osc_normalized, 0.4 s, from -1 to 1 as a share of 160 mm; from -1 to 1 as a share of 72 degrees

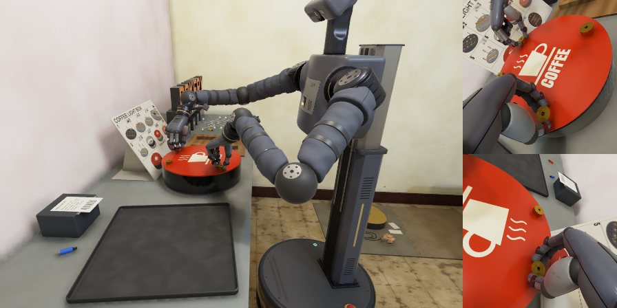R 608 -174 101, 1 1 -100, 52 86 1, 19, tips 17 29 124, 23 62 124, 7 64 125, -10 41 58, -21 40 52. L 439 29 101, 1 -1 -100, -68 73 -1, 19, tips 14 -29 124, 24 -64 125, 6 -62 124, -9 -41 58, -21 -40 52. Base. Camera 482 927 504, -8 -92 -37, -100 9 0

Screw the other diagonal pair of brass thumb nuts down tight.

[0.002, 0.000, 0.000, -0.003, 0.000, -0.562, 0.93, 0.000, 0.000, 0.000, 0.000, 0.000, 0.000, 0.000, 0.000, 0.000, 0.000, 0.000, 0.000, -0.003, 0.006, -0.009, -0.005, -0.001, 0.000, -0.001, -0.002, -0.530, 0.91, 0.006, -0.030, -0.012, 0.000, 0.012, -0.006, 0.001, 0.012, -0.005, -0.006, -0.005, -0.008, -0.004, -0.009, -0.009, 0.000, 0.000, 0.000]
